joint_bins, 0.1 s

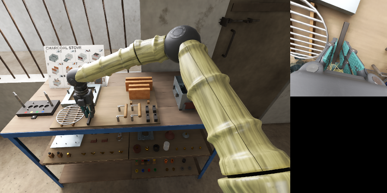R joints 109 1 61 84 -66 -66 78, 729 213 44, 0 0 -100, -9 -100 0, 19. Torso joints 579. Base. Head -9 39. Camera 135 -13 618, 76 -12 -64, -15 -99 0

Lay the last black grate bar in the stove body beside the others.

128 128 128 128 128 128 128 43 128 128 128 128 128 128
